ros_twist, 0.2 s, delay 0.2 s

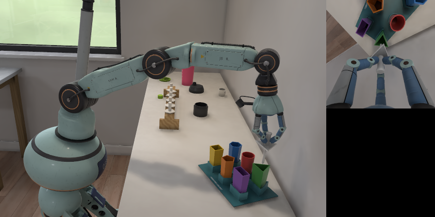R 645 -248 210, 12 -12 -99, 87 48 5, 10, tips 0 -13 144, 10 7 143, -11 7 145. Base. Camera 317 -1156 673, -1 93 -38, 100 3 3

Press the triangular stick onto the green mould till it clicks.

twist: {linear: {x: 0.001, y: 0.001, z: -0.159}, angular: {x: 0.02, y: -0.03, z: 0.11}}
gripper: {position: 0.000}
thumb: {thumb_x: 0.000, thumb_y: 0.000, thumb_z: 0.000}
index: {index_x: 0.000, index_y: 0.000, index_z: 0.000}
middle: {middle_x: 0.000, middle_y: 0.000, middle_z: 0.000}
cmd_vel: {linear: {x: 0.000, y: 0.000}, angular: {z: 0.00}}
